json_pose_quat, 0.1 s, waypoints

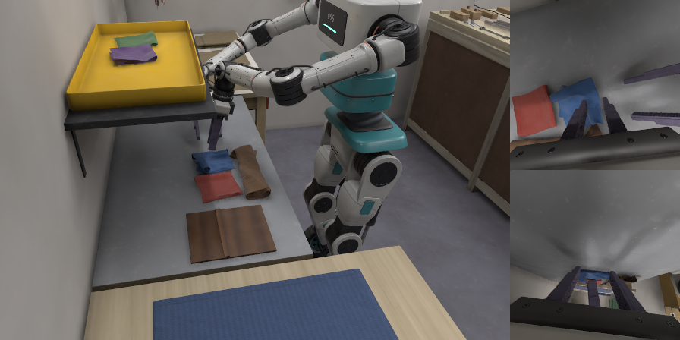R 523 -119 37, 1 82 -58, -100 2 0, 70. L 525 -27 51, 25 6 -97, -5 -100 -7, 37. Base. Camera 657 1172 756, -19 -80 -56, -97 22 1
{"right": {"position": [0.523, -0.119, 0.037], "rotation": [0.326, -0.622, 0.635, 0.323], "gripper": 0.070}, "left": {"position": [0.525, -0.027, 0.051], "rotation": [0.032, -0.991, 0.031, -0.125], "gripper": 0.037}, "base": [0.000, 0.000, 0.000]}

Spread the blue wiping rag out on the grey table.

{"right": {"position": [0.523, -0.117, 0.036], "rotation": [0.331, -0.620, 0.632, 0.326]}, "left": {"position": [0.525, -0.027, 0.047]}}
